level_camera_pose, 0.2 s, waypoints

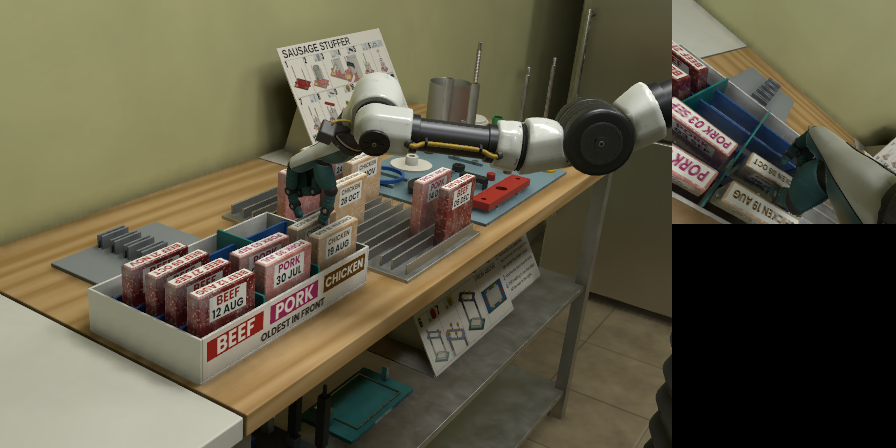R -11 511 1253, 2 100 -2, -82 3 57, 18, tips 14 23 124, 15 69 126, 6 44 65, -10 42 57, -22 41 52. Base. Camera 638, 2 39 92, 100 -6 0
R497628563502600498418503557018t500500500i500500500m500500500r500500500l500500500 B500500500

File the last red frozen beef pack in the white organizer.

R500621566502600498418503557020t501500500i500502500m500500506r500499504l501498505
